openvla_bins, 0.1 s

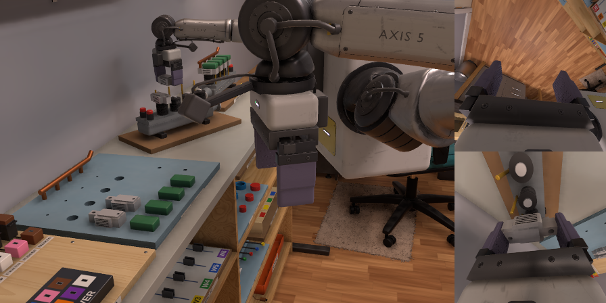R -197 -244 1661, 5 93 37, 68 24 -70, 82. L 64 26 568, 5 93 37, -16 -36 92, 94. Base. Camera 1476, -5 -93 -37

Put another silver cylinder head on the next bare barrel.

129 128 129 128 128 128 195 128 128 128 128 128 128 255 128 128 128
